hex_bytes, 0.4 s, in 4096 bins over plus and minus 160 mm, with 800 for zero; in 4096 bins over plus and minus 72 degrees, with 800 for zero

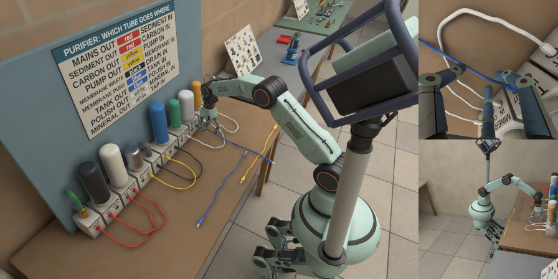R -6 910 1076, -6 100 4, -87 -7 49, 47, tips 0 -53 147, 18 10 147, -18 11 147. Base. Camera 1766, 0 68 73, 100 0 0

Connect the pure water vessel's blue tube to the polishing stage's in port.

7FB7F18FB807800811AB6800800800800800800800800800800800800
